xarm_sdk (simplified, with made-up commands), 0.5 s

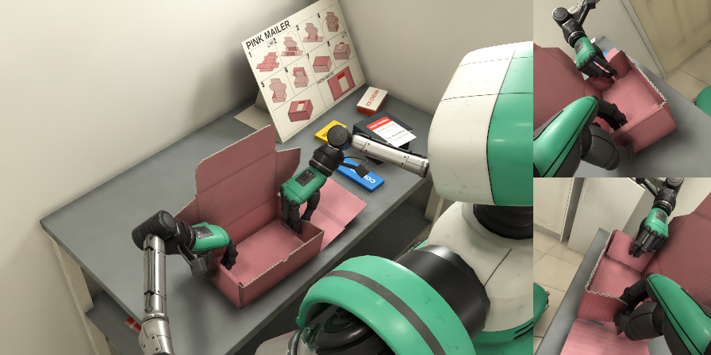R 454 -123 47, -11 17 -98, 16 98 15, 0, tips 16 43 123, 24 53 126, 6 48 122, -10 41 61, -21 39 57. L 472 97 60, -1 -7 -100, 0 100 -7, 21, tips 15 -30 124, 23 -67 125, 6 -66 126, -10 -41 64, -21 -40 58. Base. Camera -145 510 983, 55 -49 -67, -66 -75 0
right.set_servo_cartesian([454.1, -122.9, 47.4, 171.4, -7.9, 172.1])
right.set_gripper_position(0)
right.move_thumb(16.0, 42.8, 122.7)
right.move_index(24.5, 53.0, 125.6)
right.move_middle(5.6, 47.9, 121.8)
right.move_ring(-9.8, 40.9, 60.8)
right.move_little(-21.3, 39.1, 56.6)
left.set_servo_cartesian([472.0, 97.0, 59.7, -176.1, -0.5, 179.8])
left.set_gripper_position(187)
left.move_thumb(15.0, -30.2, 124.3)
left.move_index(23.3, -66.8, 125.2)
left.move_middle(6.5, -65.8, 125.9)
left.move_ring(-10.4, -40.9, 63.8)
left.move_little(-21.2, -39.8, 58.2)
base.move(0.0, 0.0, 0.0)

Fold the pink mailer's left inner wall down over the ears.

right.set_servo_cartesian([454.0, -124.9, 40.7, 171.5, -8.8, 171.9])
right.move_thumb(18.5, 69.8, 108.1)
right.move_index(18.5, 32.3, 115.8)
right.move_middle(5.3, 38.7, 116.5)
right.move_ring(-10.7, 43.1, 56.7)
right.move_little(-21.0, 40.5, 52.8)
left.set_servo_cartesian([472.6, 97.9, 57.0, -176.2, -0.8, 179.9])
left.set_gripper_position(179)
left.move_thumb(15.5, -30.2, 124.3)
left.move_index(23.2, -66.1, 125.1)
left.move_middle(6.4, -63.6, 125.2)
left.move_ring(-10.4, -40.6, 64.4)
left.move_little(-20.7, -39.8, 58.2)
base.move(0.1, 0.0, 0.0)
